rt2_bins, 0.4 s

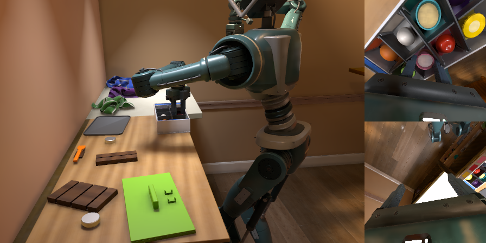R 296 -293 1160, 0 0 -100, 0 100 0, 110. L 389 75 903, 0 0 -100, -16 -99 0, 43. Base. Camera -413 1197 1332, 54 -78 -32, -82 -57 -2

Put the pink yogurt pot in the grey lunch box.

0 128 128 128 128 128 128 0 128 128 124 128 128 128 160 128 128 128
